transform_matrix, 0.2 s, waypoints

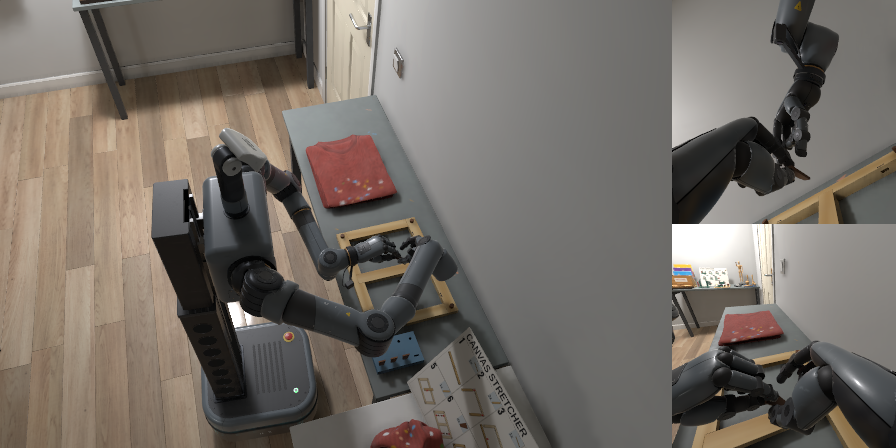R 542 10 137, -50 28 -82, 50 87 0, 18, tips 17 23 123, 26 70 125, 6 44 75, -13 40 66. L 517 23 124, 79 9 -60, -59 -14 -79, 0, tips 17 -39 124, 24 -54 125, 6 -45 65, -13 -42 58. Base. Camera 133 -909 1575, 12 60 -79, 98 -18 2
right matrix: -0.712 0.495 -0.498 0.542 0.408 0.869 0.281 0.010 0.572 -0.004 -0.820 0.137; gripper: 0.018; thumb: 0.017 0.023 0.123; index: 0.026 0.070 0.125; middle: 0.006 0.044 0.075; ring: -0.013 0.040 0.066
left matrix: 0.152 -0.591 0.792 0.517 -0.987 -0.137 0.087 0.023 0.057 -0.795 -0.604 0.124; gripper: 0.000; thumb: 0.017 -0.039 0.124; index: 0.024 -0.054 0.125; middle: 0.006 -0.045 0.065; ring: -0.013 -0.042 0.058
base: 0.000 0.000 0.000

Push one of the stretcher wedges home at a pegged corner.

right matrix: -0.663 0.525 -0.533 0.539 0.408 0.851 0.331 0.013 0.628 0.002 -0.778 0.125; gripper: 0.017; index: 0.025 0.070 0.124
left matrix: 0.149 -0.594 0.791 0.516 -0.988 -0.131 0.087 0.022 0.052 -0.794 -0.606 0.124; thumb: 0.019 -0.046 0.122; index: 0.024 -0.047 0.123; ring: -0.013 -0.041 0.059
